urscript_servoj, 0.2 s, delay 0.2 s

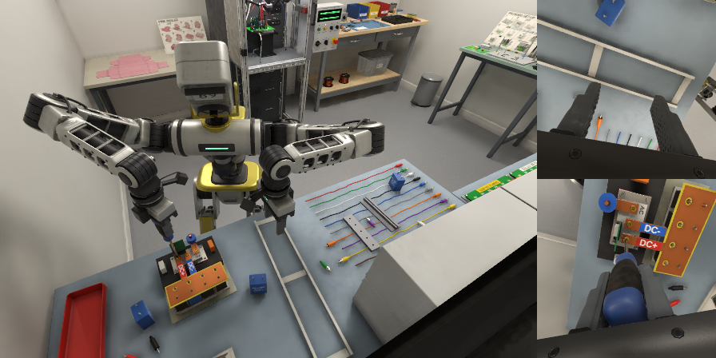R joints 139 30 -121 107 -51 78 98, 383 -116 234, 0 -1 -100, 60 80 0, 29. L joints 123 48 -100 113 -64 96 2, 371 179 239, 0 0 -100, -89 -46 0, 55. Torso joints 392. Base. Camera 797 152 807, -72 2 -69, 2 100 0
servoj([2.4326, 0.5222, -2.1178, 1.8731, -0.8832, 1.3626, 1.7127]) # right
rq_move(188) # right
servoj([2.1508, 0.8344, -1.7368, 1.9678, -1.1109, 1.6693, 0.0283]) # left
rq_move(128) # left
set_torso([0.392])
set_base([0.000, 0.000, 0.0000])

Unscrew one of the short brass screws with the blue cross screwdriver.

servoj([2.2962, 0.5816, -1.9525, 1.8775, -0.9922, 1.4600, 0.8339]) # right
rq_move(254) # right
servoj([2.1484, 0.8350, -1.7383, 1.9694, -1.1133, 1.6669, 0.0286]) # left
set_torso([0.393])
set_base([0.000, 0.000, 0.0002])
